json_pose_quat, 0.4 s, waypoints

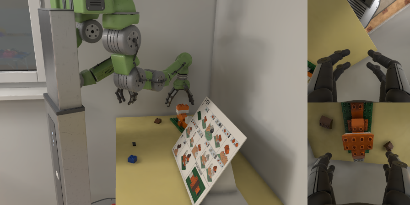R 550 63 114, 3 12 -99, -97 25 0, 126, tips 18 -74 147, 18 74 147, -18 74 147, -18 -74 147. L 273 195 129, 0 0 -100, -50 86 0, 42, tips 19 29 146, 18 -29 147, -18 -29 147, -18 29 147. Base. Camera -366 -1213 654, 48 82 -33, 87 -50 1
{"right": {"position": [0.550, 0.063, 0.114], "rotation": [0.048, -0.611, 0.789, 0.040], "gripper": 0.126, "thumb": [0.018, -0.074, 0.147], "index": [0.018, 0.074, 0.147], "middle": [-0.018, 0.074, 0.147], "ring": [-0.018, -0.074, 0.147]}, "left": {"position": [0.273, 0.195, 0.129], "rotation": [0.001, 0.260, -0.966, -0.001], "gripper": 0.042, "thumb": [0.019, 0.029, 0.146], "index": [0.018, -0.029, 0.147], "middle": [-0.018, -0.029, 0.147], "ring": [-0.018, 0.029, 0.147]}, "base": [0.000, 0.000, 0.000]}

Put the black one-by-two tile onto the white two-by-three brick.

{"right": {"position": [0.526, 0.053, 0.132], "rotation": [0.048, -0.564, 0.823, 0.037], "gripper": 0.110, "thumb": [0.018, -0.062, 0.147], "index": [0.018, 0.062, 0.147], "middle": [-0.018, 0.062, 0.147], "ring": [-0.018, -0.062, 0.147]}, "left": {"position": [0.272, 0.194, 0.129], "thumb": [0.019, 0.029, 0.147]}}
